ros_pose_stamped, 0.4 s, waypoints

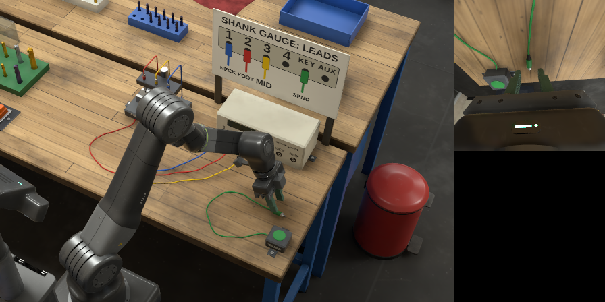R 527 -304 55, 1 -34 -94, 100 3 0, 35. Base. Camera -574 -675 1629, 58 28 -76, 47 -88 3
pose: {position: {x: 0.5268, y: -0.3044, z: 0.0545}, orientation: {x: 0.686, y: 0.707, z: -0.120, w: 0.124}}
gripper: {position: 0.0355}
base: {forward: 0.0000, left: 0.0000, turn_left: 0.000}

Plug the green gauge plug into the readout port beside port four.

pose: {position: {x: 0.5263, y: -0.3052, z: 0.0160}, orientation: {x: 0.704, y: 0.689, z: -0.123, w: 0.121}}
base: {forward: 0.0001, left: 0.0000, turn_left: 0.000}
